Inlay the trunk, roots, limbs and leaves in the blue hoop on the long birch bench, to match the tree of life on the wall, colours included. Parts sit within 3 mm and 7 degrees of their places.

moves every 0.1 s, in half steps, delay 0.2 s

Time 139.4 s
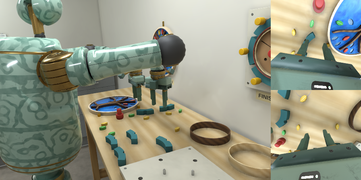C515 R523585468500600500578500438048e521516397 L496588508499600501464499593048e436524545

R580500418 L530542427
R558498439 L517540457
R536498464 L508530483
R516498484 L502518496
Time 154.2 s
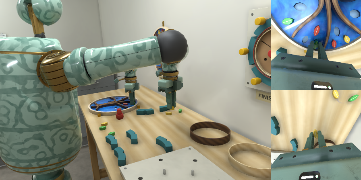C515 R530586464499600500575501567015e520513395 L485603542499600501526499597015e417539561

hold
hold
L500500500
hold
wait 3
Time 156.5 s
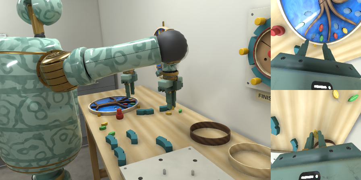C515 R530586464499600500575501567015e520513395 L482587531500600501552499585048e418531562

L471500392498582501500
L472500391498582501500
L472498391500582500500
L471498389500582500500e543520457
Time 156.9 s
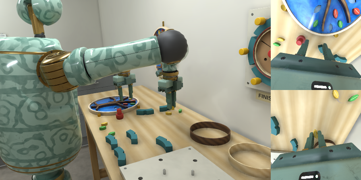C515 R530586464499600500575501567015e520513395 L477586509500600501591500542048e424533557

L472498391500582500500e544524451
L472500391498582501500
L473500393498580501500
L471500392498580501500
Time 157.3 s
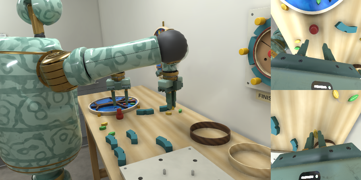C515 R530586464499600500575501567015e520513395 L471586486500600501599500483048e433537547

L471506392500582500500e541532424
L472518398499578498500
L478536414499564498500
L483546435500548500500
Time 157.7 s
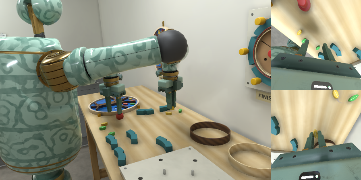C515 R530586464499600500575501567015e520513395 L465588465500600501573501431048e442542531

L489544462500528500500
L494532484497512499500
L498518497497504499500
hold
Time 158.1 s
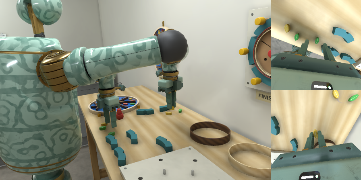C515 R530586464499600500575501567015e520513395 L463597455500600501554501416048e443551523

L500502500
hold
hold
hold
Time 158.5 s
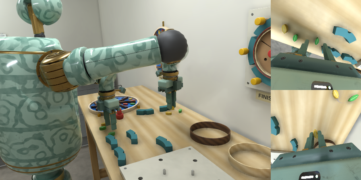C515 R530586464499600500575501567015e520513395 L463598455500600500554500416048e442552523

hold
L498512494502504499482
L499524491502508499500
L499530491502508499500e493530486
L501528497e492528491
L500522500e492522496
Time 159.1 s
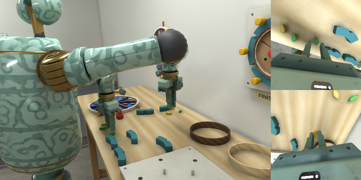C515 R530586464499600500575501567015e520513395 L463601454500600501551500414030e442556521

L498514501
hold
hold
hold
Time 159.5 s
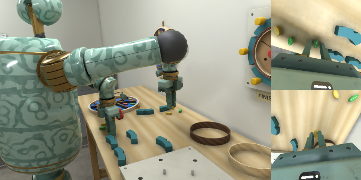C515 R530586464499600500575501567015e520513395 L463605454501600501550500413030e440559521

L499500498500500500470
hold
hold
hold
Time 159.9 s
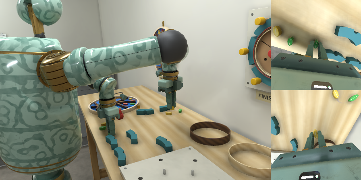C515 R530586464499600500575501567015e520513395 L463605454501600501550500413015e440559521

L500482500
L500452500
L500426507500498500500
L500412522500496500500
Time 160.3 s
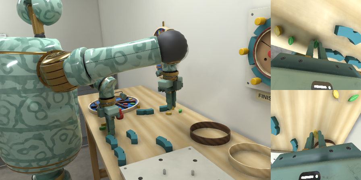C515 R530586464499600500575501567015e520513395 L463601454501600501550500413015e442555521

L502418549500492500500e502434547
L507436582501486502500e482450570
L510462609501480502500e463470588
L512482625500476500500e447486596
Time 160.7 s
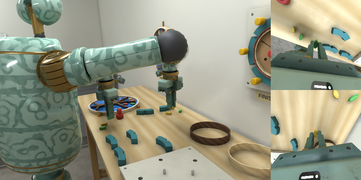C515 R530586464499600500575501567015e520513395 L464585463501600501555500416015e443542531

R494498506 L509496631500476500500e434500595
R490494517 L510502633501476502500e428504587
R481492539 L508502634501476502500e426504576
R469490564 L510502633501476502500e427504566
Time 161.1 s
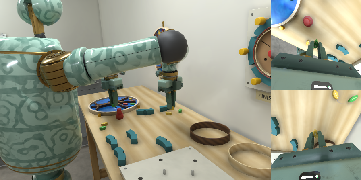C515 R529585466499600500575501567015e520513396 L466583489501600500568500427015e430541550

R459490586 L510502633502476499500e427504556
R452492597 L509502631502476499500e430504547
R450496601 L509500631502476499500e436504538
R449498604 L509500631500476500500e444504531
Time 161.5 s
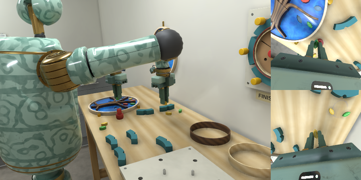C515 R522584482499600499575501567015e519513412 L468583516501600500580500440015e415542562

R449500604 L509500631500476500500e452502525
R449500604 L509500631503476501500e462502518
R453498599 L508500630503476501500
R456498592501502497500 L508500630502476499500
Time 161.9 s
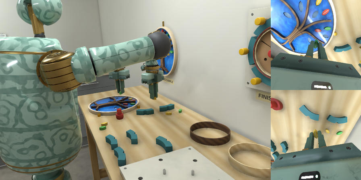C515 R512584504499600499575501567015e512514433 L471583544500600500589500454015e404542568

R464498575 L509500624502478499500
R475500553 L508502615502478499500
R489500527 L508500591502482499500
R497498509 L505500562502488499500
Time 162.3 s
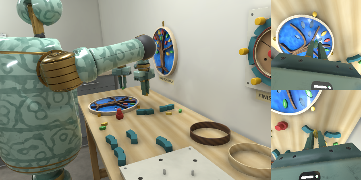C515 R504583520500600499575501566015e502516449 L472583570500600500595500470015e402542569

L503500534503494501500
hold
hold
L501498497
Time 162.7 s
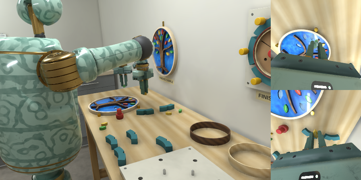C515 R504583521500600499575500566015e501517450 L473583579500600501597500476015e403542568

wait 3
L501498497
hold
L501498497
hold
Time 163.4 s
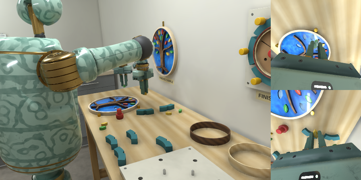C515 R504583521500600499575500566015e501516450 L473583579500600501597500475015e403542568

hold
B500500501
B498496510
B495490527
B492484545
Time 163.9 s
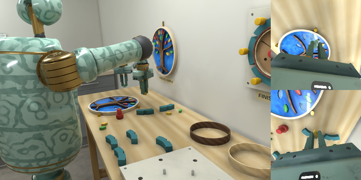C515 R504583521500600499575500566015e501516450 L473583579500600501597500476015e402542568

B490480557
B490479561
B491480558
B492484545
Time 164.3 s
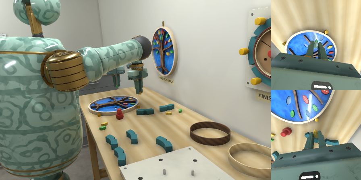C515 R493583528501600499565500576015e500517458 L455583581500600501599500489015e384542559

B495490527
hold
hold
hold
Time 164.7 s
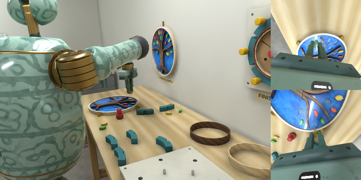C515 R484583532501600499557500582015e499516462 L440583580500600501600500500015e374542553

hold
hold
R499514498
R498534501
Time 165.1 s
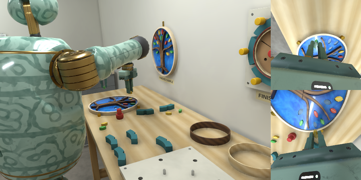C515 R484583532501600499557500582015e499516462 L440583580500600501600500500015e375542553

R498556501
R497564499
R497558499500498500500
R497540499
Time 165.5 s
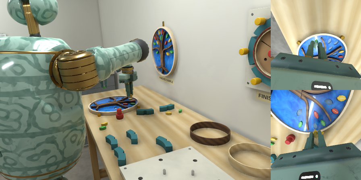C515 R484592532501600499557500582015e498523463 L440583580500600501600500500015e375542553

R497522499
hold
hold
hold
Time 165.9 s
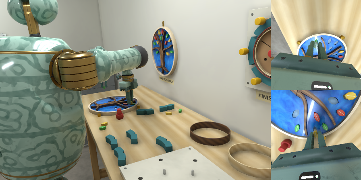C515 R483599532501600499556501583015e497526464 L440583580500600501600500500015e375542553

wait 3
R499508498
R499518498499502503500
R497520499
R499518498
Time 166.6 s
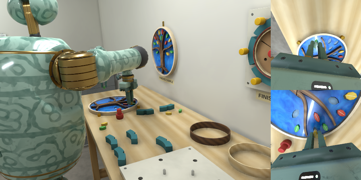C515 R483601532500600499556501583015e497527464 L440583580500600501600500500015e375542553

R499514498
R500512500
hold
hold
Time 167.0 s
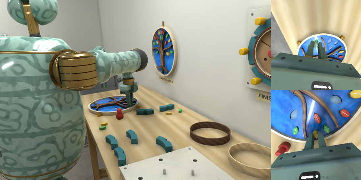C515 R483604532499600499557501582015e496530464 L440583580500600501600500500015e375542553

hold
R500502500500500500510
R500502500500500500506
hold
R498500497
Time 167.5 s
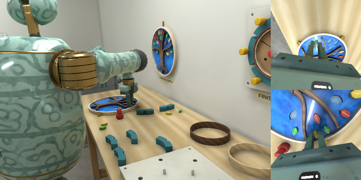C515 R483605532499600499557501582024e496530464 L440583580500600501600500500015e375542553

R498488497 L503500498
R499464498 L511502498
R507444496 L525506495
R517434486500496500500 L542512494
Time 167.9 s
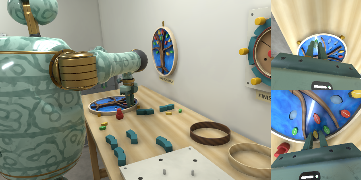C515 R483603532499600499557501582021e497528464 L441583580500600501600500500015e376542553

R537442473500494500527 L557518491
R563460458500490500500 L563526489
R583478444500488500500 L559536491
R593490435500486500500 L549548491
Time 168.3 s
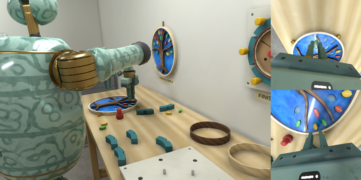C515 R488591528499600499554501584038e505520458 L450586579500600501600500500015e387543550

R597496432499484498500 L534548494
R598498431499484498500 L517540496
R600502433500484500500 L504526499
R598508434500484500500
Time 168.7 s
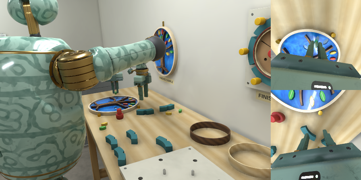C515 R508590515500600499545501589048e518517444 L459595578500600501600500500015e395546546

R588520438499486498500 L499502498
R572532449499488498500
R547538466
R525532483498496501500
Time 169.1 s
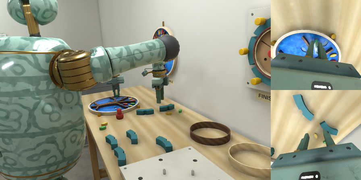C515 R527593502500600500535500594048e525518432 L460598578500600502600500500015e395547545

R510520493
R502508499
R499502498
hold
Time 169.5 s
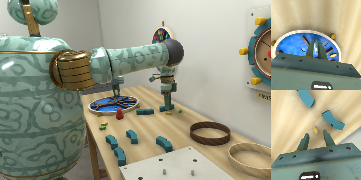C515 R532598499499600499532501595048e526521431 L460598578500600501600500500015e395547545

hold
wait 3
R499512498502502499482 L500506500
R499524498 L500514500499502498500
R499530498 L500518500
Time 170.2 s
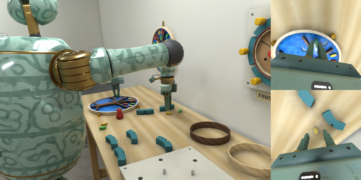C515 R532599498500600499533501595040e526522430 L460598578500600502600500500015e395547545

R500526500 L499516498
R500520500 L499514498
R500514500 L499512498
hold
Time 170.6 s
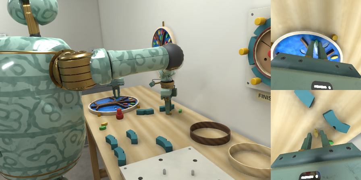C515 R532605498500600499533501594030e526525431 L460602578501600501600499499015e395549545

hold
hold
R499500498500500500470 L497502499500500500510
L497502499500500500506
hold
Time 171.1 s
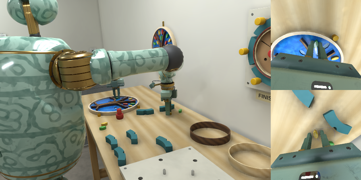C515 R532606498500600499533501594029e526526431 L460603578501600501600499499015e395549545

R500498500 L502500499
R500482500 L502484499
R500454500 L502454499
R492430503500504500500 L495428496500502500500
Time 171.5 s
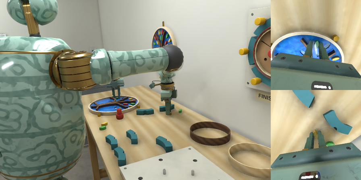C515 R532606498500600499533501594015e526525431 L460603578501600501600499499021e395549545

R478418507500512500500 L485416488500508500500
R453428520500524500500 L470428477500516500527
R424448534500538500500 L450448461500528500500
R400474545500550500500 L434472448500538500500
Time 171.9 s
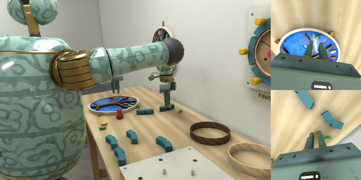C515 R530592500500600500539500592015e525517431 L458589576501600501600499495021e390544548

R386488553500558500500 L424488438500544500500
R383498555500560500500 L421496433498546501500
R380500554500564500500 L420500431498546501500
R382500553501564502500 L419500434498546501500
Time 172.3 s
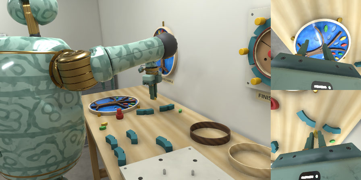C515 R509587510500600499569500572015e518516442 L444584565501600502595499468048e372545552

R380500554501564502500 L418500432499546503500
R383504555501562502500 L420500431499546503500
R383514555502562499500 L420500431498546501500
R395528549502556499500 L421500433498546501500
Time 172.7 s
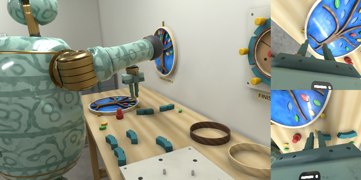C515 R484587521500600499594501534015e506518457 L428584551501600502580501440048e355546553

R413546539502546499500 L426500437498542501500
R441552527501532502500 L441500448498534501500
R471546515501518502500 L461500464498524501500
R492528506 L479500480499514503500
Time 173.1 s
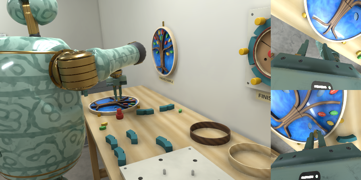C515 R464594531500600498600500498015e491526467 L412584538501600502557501418048e341545550

R500514500 L492500491
R500504500
hold
hold
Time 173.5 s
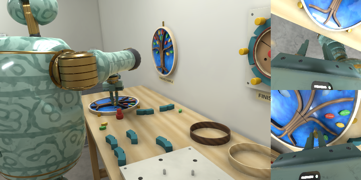C515 R462599532500600499600500493015e490528468 L408584534500600502550501413048e339544549

hold
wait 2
R502508499
R503516501502502499500
R501518502
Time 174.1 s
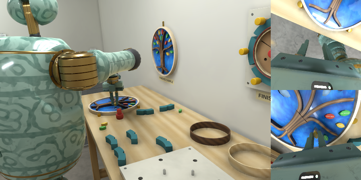C515 R461600532500600499600500493015e490529468 L408584534500600501550501414048e339544549

R500516500
R499516498
R499512498
R500506500
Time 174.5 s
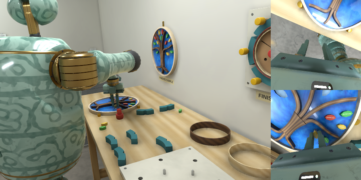C515 R462603532500600500600500492015e489531468 L408584534500600501550501414048e340544550

R500502500
hold
hold
R502502499500500500510
R502502499500500500506
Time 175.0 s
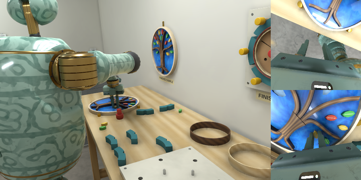C515 R462605532500600500600500493015e489531468 L408584534500600501550501414048e339544549

hold
hold
R499484498 L504500492
R499454498 L512500482
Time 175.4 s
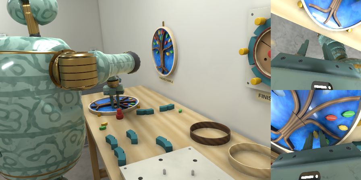C515 R462605532500600499600500493021e489532468 L408584534500600501550501414048e339544549

R504426492500504500500e517460493 L527500465500502500500
R510410479500510500500e532450483 L546502443
R525416454500520500527 L560504424500504500500
R539434425500532500500 L569504413e612516509
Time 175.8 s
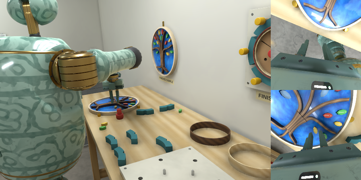C515 R463592531500600500599500489021e493524466 L413584528500600501550501413048e348545551

R554458401498544501500 L574504409499504498500
R561482389498550501500 L573504408
R563496383498554501500 L571506409497504499500
R565500382499554498500 L571506409e622506471
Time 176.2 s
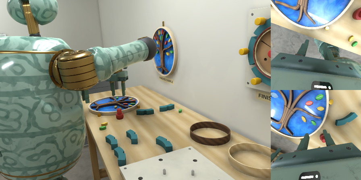C515 R473582513500600500592500462048e511518452 L428586510500600501548501412048e372548552

R565502379497556499500 L571510409500504500500e619510458
R565502379498556501500 L570514407e611514450
R565500379498554501500 L563524419499502498500
R564502377497556499500 L552540431497502499500
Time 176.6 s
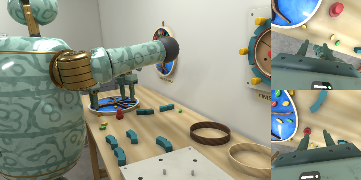C515 R486582489500600500571500430048e526519429 L443588491500600501545501411048e397549544

R564502380497556499500 L535544455
R564502380497554499500 L518538476
R564500380497554499500 L506526491
R565500379500556500500
